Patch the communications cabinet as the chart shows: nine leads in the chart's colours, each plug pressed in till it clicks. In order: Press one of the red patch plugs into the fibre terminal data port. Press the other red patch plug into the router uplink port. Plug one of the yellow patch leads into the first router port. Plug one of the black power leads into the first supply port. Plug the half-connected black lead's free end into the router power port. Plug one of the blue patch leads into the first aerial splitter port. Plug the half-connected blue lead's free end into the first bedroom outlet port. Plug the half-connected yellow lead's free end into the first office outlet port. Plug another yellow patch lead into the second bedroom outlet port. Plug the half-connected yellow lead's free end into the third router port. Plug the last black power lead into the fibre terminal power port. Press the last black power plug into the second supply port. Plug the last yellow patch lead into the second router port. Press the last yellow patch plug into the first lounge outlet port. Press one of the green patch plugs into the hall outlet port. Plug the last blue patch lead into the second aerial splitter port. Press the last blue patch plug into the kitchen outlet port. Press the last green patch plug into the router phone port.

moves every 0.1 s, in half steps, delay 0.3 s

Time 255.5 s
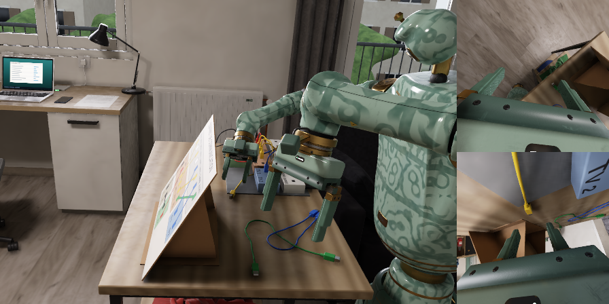C520 R511628533480564426597500475039e582576612 L530582401479597484439500579110e600533365

R502538499
R500530500
R500522500
R500512500
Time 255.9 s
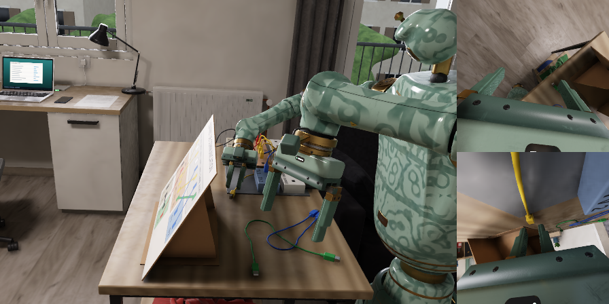C520 R511635532481564426597500475023e581579610 L530583401480597484439500579110e600533366

R503506500
hold
hold
R500498500500502500477
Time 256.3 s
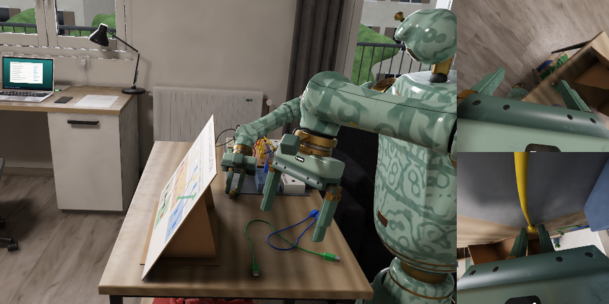C520 R511639532481564426597500475023e580580609 L530582401479597484439500579110e600533366

hold
R500500500500500500500
hold
hold
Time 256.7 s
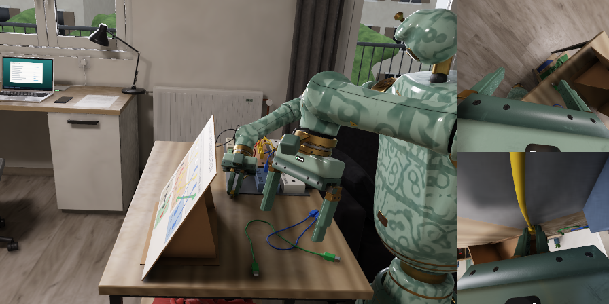C520 R511639532480564426597500474012e581580609 L531582401479597484439500579110e600533366

hold
R500478500503504500500
R500454500506512498500
R500442503512520495500
R498440504514526495500
R498442504516530494500
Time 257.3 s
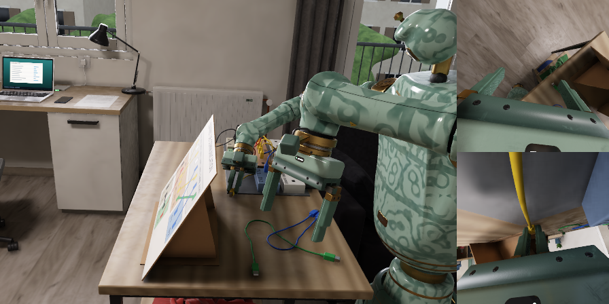C520 R511634532477566428595500470012e581577611 L530582401480597484439500579110e600533366

R498442507516532491500
R499444514515532490500
R501448523514532488500
R502454536515534487500
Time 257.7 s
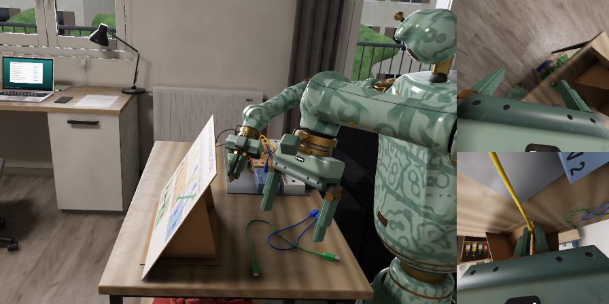C520 R510621534466575443586501450012e581566613 L530582401480597484439500579110e600533366

R503464546515532487500
R503476555512532487500e509470508
R507488563511532485500
R507494566511532485500
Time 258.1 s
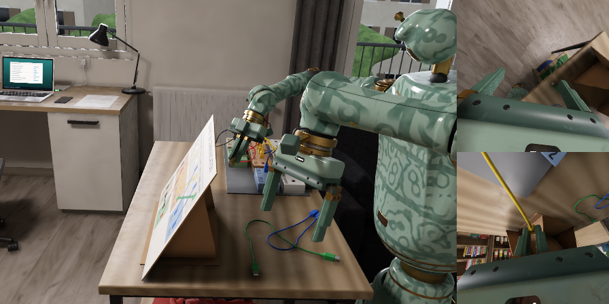C520 R510611541461583461571501430012e582559615 L530582401479597484439500579110e600533366

R509498564511530485500
R509500564510530484500
R507500566508532482500
R507498566508532482500
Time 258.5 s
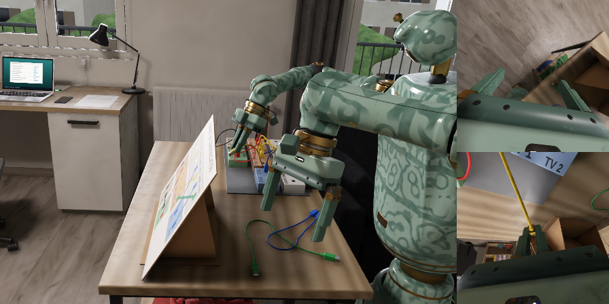C520 R511609555462590477552500415012e586555617 L531582401479597485439500579110e600534365

R510498563508532482500
R512498562505532482500
R514498562504532480500
R516498561504532480500
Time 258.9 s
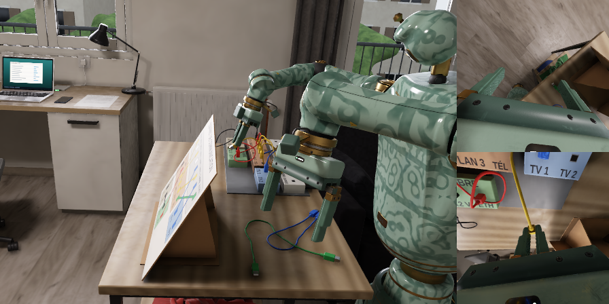C520 R513609570470595491530500405012e588553618 L530582401479597484439500579110e599534365

R517496559503532482500
R520498559501530483500
R522498558500530482500e508488503
R523496557500532482500
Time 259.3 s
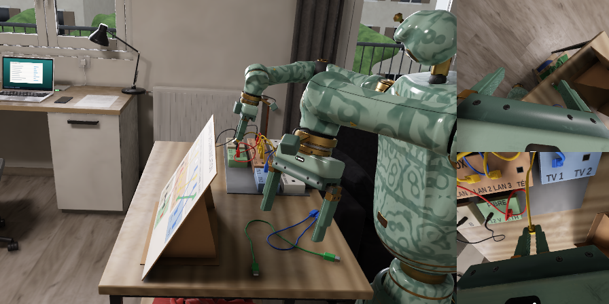C520 R516608583482598499505500400012e589552619 L530582401479597485439500579110e599534365

R525496555500532482500
R529498554497530481500
R531496553495530483500
R532496552495532483500
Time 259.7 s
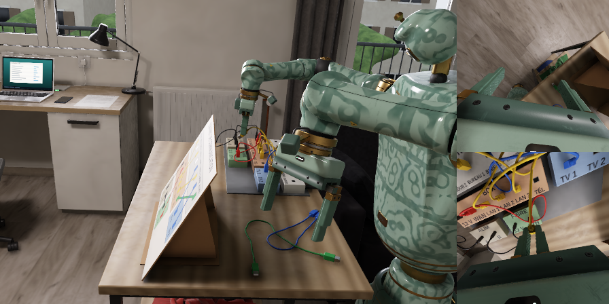C520 R521608596496600501481500402012e592551620 L531582400479597484439500579110e600533366

R534496550494532484500
R532496549494530484500
R534496548491530484500
R535496546491532484500
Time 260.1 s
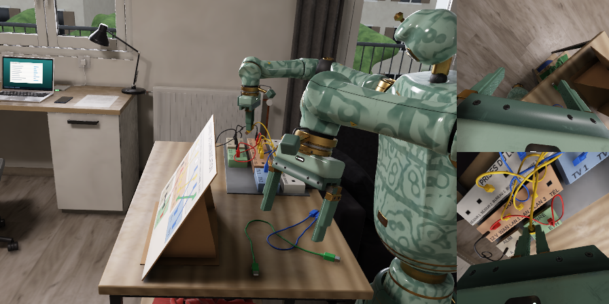C520 R528607608508600496457500410012e595551622 L530582401479597485439500579110e600533365

R537496545490532485500
R538494544490532485500
R540494542488530486500
R540496542487530488500
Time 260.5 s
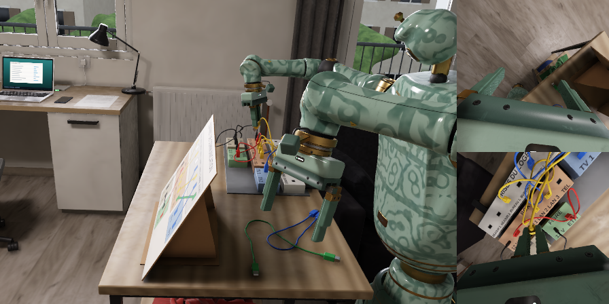C520 R536606619517597486437500423012e599552624 L530582401479597485439500579110e600533365

R538496541487532488500
R538496541487532488500
R537496542486530491500
R537494542485530492500
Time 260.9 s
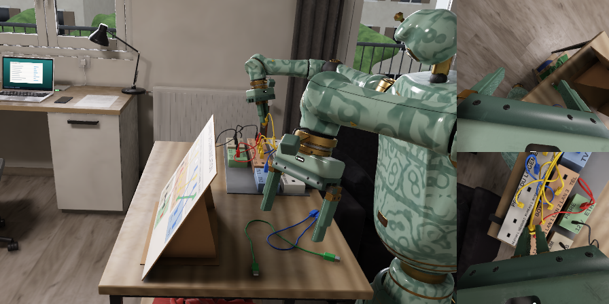C520 R544605628521593471420500440012e603553626 L531582401479597485439500579110e600533365

R536496541485532492500
R536502541485532492500
R531510539483530493500
R524526530483530496500
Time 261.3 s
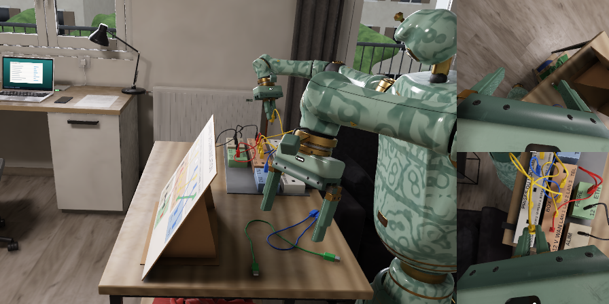C520 R552605637518588456408500462012e606555627 L531582401479597485439500579110e600533365

R518542521483530496500
R509552511485528498500
R500556503489522499500
R498550501494514500500
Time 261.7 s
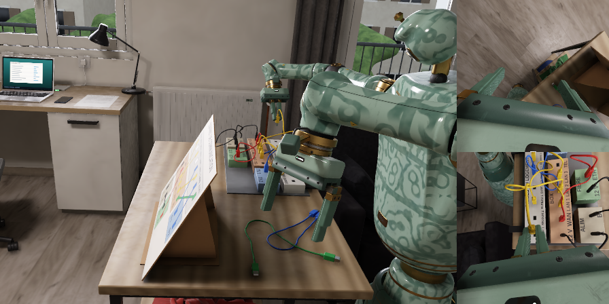C520 R558610644509580441401500485012e605558626 L531582401479597485439500579110e600533365

R498538501497506500500
R501520502500502500500
hold
hold
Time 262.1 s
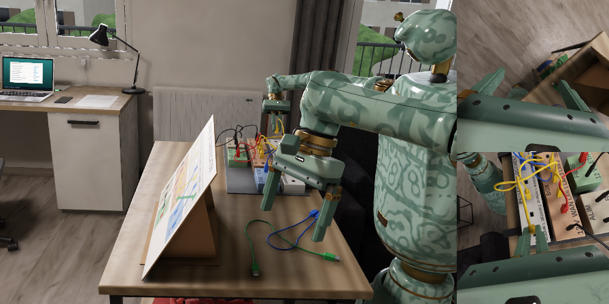C520 R558621644503576435400500496012e601563625 L531582401479597485439500579110e600533365

hold
R500508497502500499500
R500514497503502497500
R502512499
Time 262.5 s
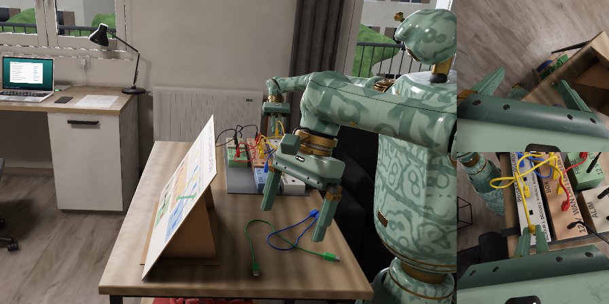C520 R558622644503577436400500496012e601563625 L531582401479597484439500579110e600533366

R502508499
R500508500
R501508502
R502510499
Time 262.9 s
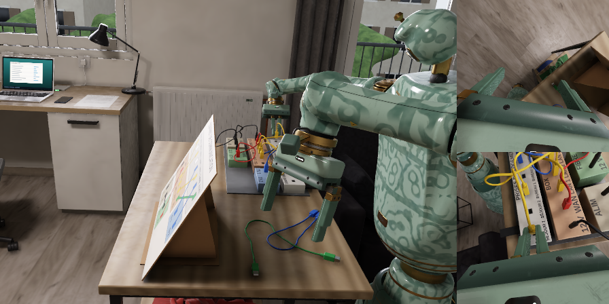C520 R558625644503577437400502497012e602564625 L531582401479597484439500579110e600533366

R502514499
hold
R502514499502498499500
hold
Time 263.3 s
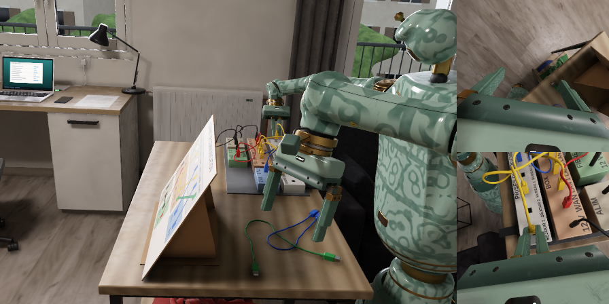C520 R558626644502577437400501498012e601565625 L531582400479597485439500579110e599533366

hold
R502506499
R500498500
R502492499
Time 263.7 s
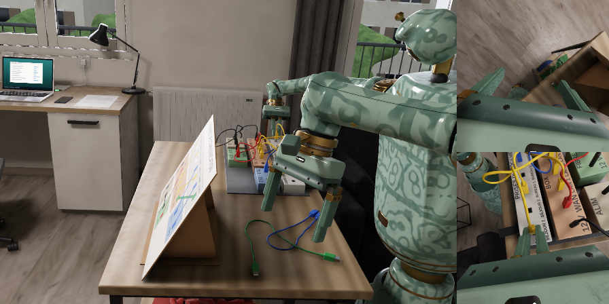C520 R558626644502577436400500497012e601565625 L531583400479597485439500579110e599533366

R502484499
hold
hold
hold
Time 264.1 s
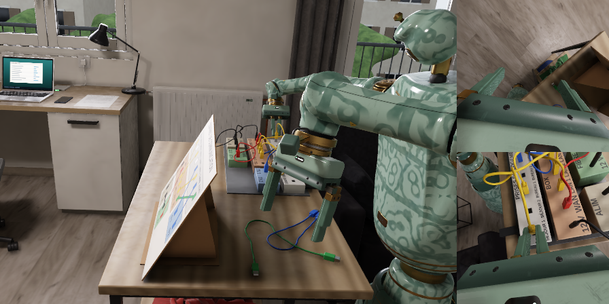C520 R558624644503578437400501497012e602564625 L531582401479597484439500579110e600533365

hold
R500502500
R500504500
R501506502
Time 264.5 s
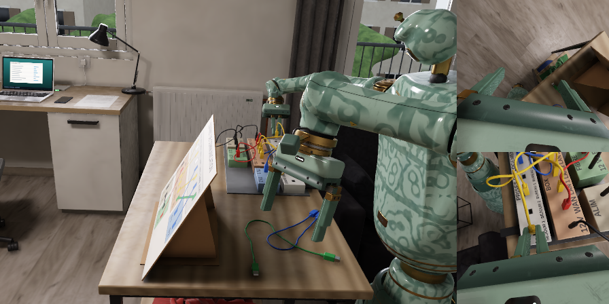C520 R558624644503578437400501497012e602563625 L531582401479597484439500579110e600533365

R501508502
R502510499
R502510499
R500510500
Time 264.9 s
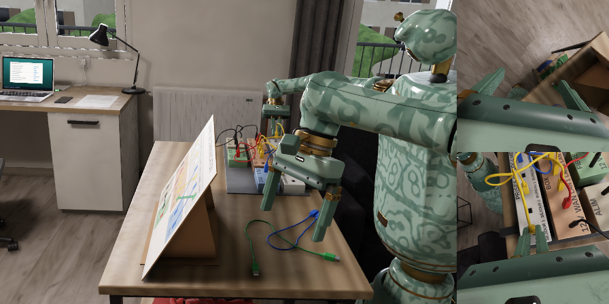C520 R558625644503578437400501497012e601564625 L531582401479597484439500579110e600533366

R500510497
hold
hold
hold
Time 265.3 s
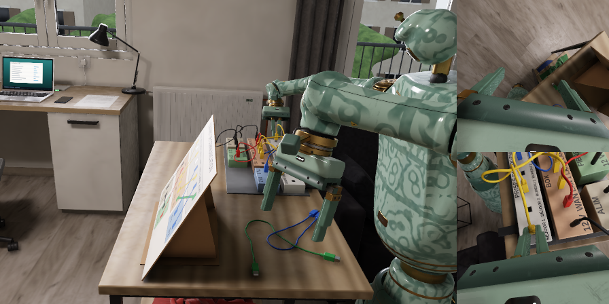C520 R558627644503578437400501497012e601565625 L531582401479597484439500579110e600533366

R500512497
R502520496
R500522494
R500522494
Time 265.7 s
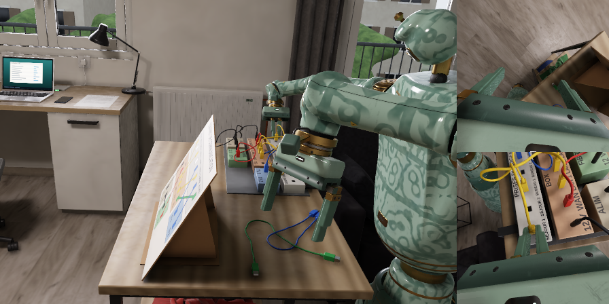C520 R558628644502578437400501497012e601566625 L531582401479597485439500579110e600533366

R500518494
hold
R502512496
R502504499
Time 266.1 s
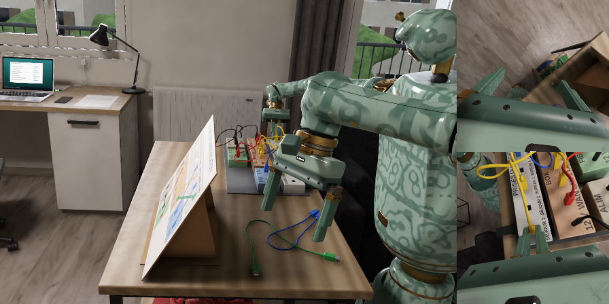C520 R558629644502578437400500498012e600566624 L531582400479597485439500579110e599533366

R500500500
R500494500
hold
hold
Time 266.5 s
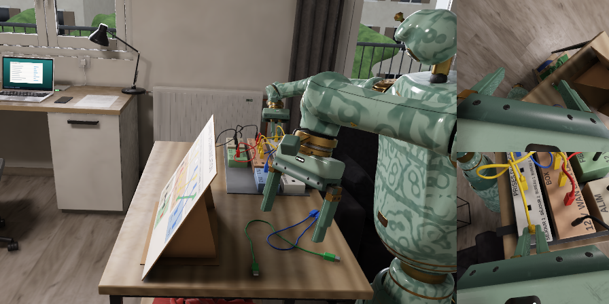C520 R558629644503578437400501497012e600566624 L531583400480597484439500579110e600534365

hold
R500496500
R500498500500500500512
hold
hold
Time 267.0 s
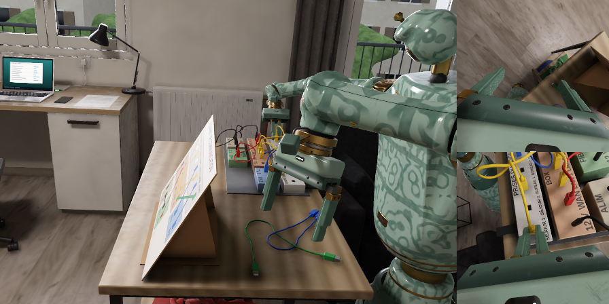C520 R558629644503578437400501497012e600566624 L530582401479597484439500579110e600533365

hold
R503496503
R504478510
R505454517
R509432511500498500500
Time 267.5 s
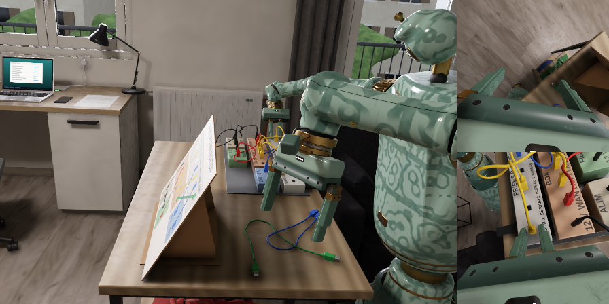C520 R558628644503578437400501497024e600566624 L531582401479597484439500579110e600533366

R519416497500492500512
R528412481500482500500
R529420464500472500510
R523436448503466500500
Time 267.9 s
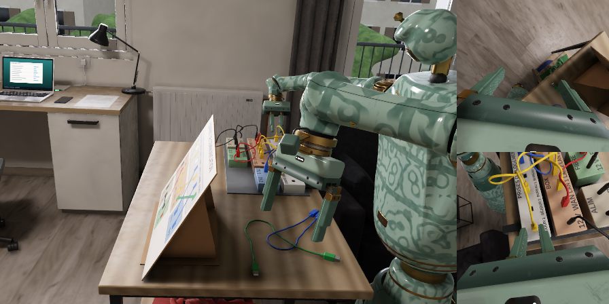C520 R559617647504578437400501496026e604560626 L530583401480597484439500579110e599533366

R515454439503462500510
R506470434501462502500
R498482428500462500500
R495490425502462499500
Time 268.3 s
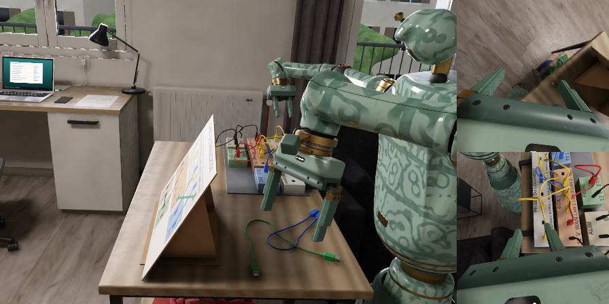C520 R564602640514579440402501478046e614557629 L531582401480597484439500579110e600533366

R495496427503464500500
R493496429503464503500
R492494427501462504500
R494496426501462502500e473484497
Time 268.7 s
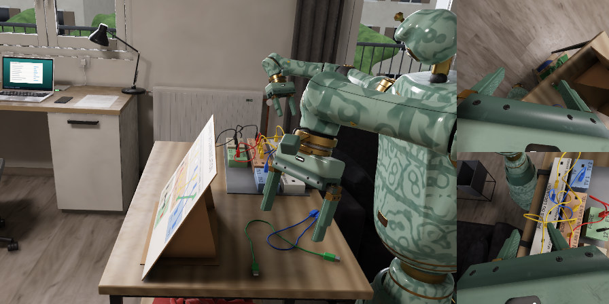C520 R564598623532580450414502448056e616557629 L530582401480597484439500579110e599533366

R492496427503464503500e471482494
R491496429501464504500e467482492
R491496429501464504500e462484490
R491496429502464506500e460484487
